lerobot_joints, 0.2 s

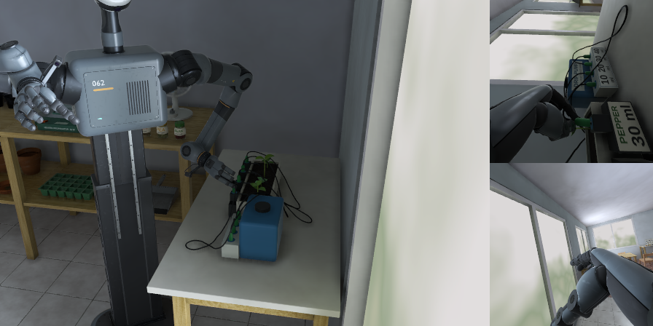R joints -52 100 76 139 -136 46 -56, 505 -209 636, 72 51 -47, 69 -58 44, 96, tips 17 -13 122, 29 106 123, 6 107 125, -18 107 121. L joints -40 69 -71 101 -82 -97 108, 69 394 132, 34 75 -57, -93 19 -31, 0, tips 13 -46 121, 24 -57 124, 6 -44 71, -13 -40 63. Torso joints 849. Base. Camera 1576 -242 997, -82 37 -43, 41 91 1
{"right_j1.pos": -51.6, "right_j2.pos": 99.9, "right_j3.pos": 76.0, "right_j4.pos": 138.6, "right_j5.pos": -136.2, "right_j6.pos": 46.0, "right_j7.pos": -55.7, "right_grip.pos": 100, "right_thumb_x.pos": 16.8, "right_thumb_y.pos": -12.7, "right_thumb_z.pos": 121.9, "right_index_x.pos": 29.1, "right_index_y.pos": 106.0, "right_index_z.pos": 123.5, "right_middle_x.pos": 5.6, "right_middle_y.pos": 107.0, "right_middle_z.pos": 124.6, "right_ring_x.pos": -18.0, "right_ring_y.pos": 106.8, "right_ring_z.pos": 121.1, "left_j1.pos": -40.4, "left_j2.pos": 69.3, "left_j3.pos": -70.7, "left_j4.pos": 100.9, "left_j5.pos": -82.1, "left_j6.pos": -97.2, "left_j7.pos": 107.8, "left_grip.pos": 0, "left_thumb_x.pos": 13.4, "left_thumb_y.pos": -45.8, "left_thumb_z.pos": 121.2, "left_index_x.pos": 24.4, "left_index_y.pos": -56.6, "left_index_z.pos": 124.2, "left_middle_x.pos": 5.6, "left_middle_y.pos": -43.8, "left_middle_z.pos": 71.5, "left_ring_x.pos": -13.2, "left_ring_y.pos": -40.2, "left_ring_z.pos": 63.3, "t1.pos": 849.1, "forward.pos": 0.0, "left.pos": 0.0, "turn_left.pos": 0.0}

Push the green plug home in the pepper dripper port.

{"right_j1.pos": -51.4, "right_j2.pos": 100.4, "right_j3.pos": 76.2, "right_j4.pos": 138.7, "right_j5.pos": -136.0, "right_j6.pos": 46.6, "right_j7.pos": -55.5, "right_grip.pos": 100, "right_thumb_x.pos": 16.8, "right_thumb_y.pos": -12.7, "right_thumb_z.pos": 121.9, "right_index_x.pos": 29.1, "right_index_y.pos": 105.9, "right_index_z.pos": 123.5, "right_middle_x.pos": 5.6, "right_middle_y.pos": 107.0, "right_middle_z.pos": 124.6, "right_ring_x.pos": -18.0, "right_ring_y.pos": 106.8, "right_ring_z.pos": 121.1, "left_j1.pos": -39.9, "left_j2.pos": 67.9, "left_j3.pos": -70.9, "left_j4.pos": 98.3, "left_j5.pos": -81.7, "left_j6.pos": -95.9, "left_j7.pos": 109.0, "left_grip.pos": 0, "left_thumb_x.pos": 20.3, "left_thumb_y.pos": -68.6, "left_thumb_z.pos": 108.9, "left_index_x.pos": 22.4, "left_index_y.pos": -29.1, "left_index_z.pos": 109.4, "left_middle_x.pos": 5.6, "left_middle_y.pos": -43.8, "left_middle_z.pos": 69.1, "left_ring_x.pos": -13.2, "left_ring_y.pos": -40.2, "left_ring_z.pos": 60.9, "t1.pos": 848.1, "forward.pos": -0.1, "left.pos": 0.0, "turn_left.pos": 0.0}
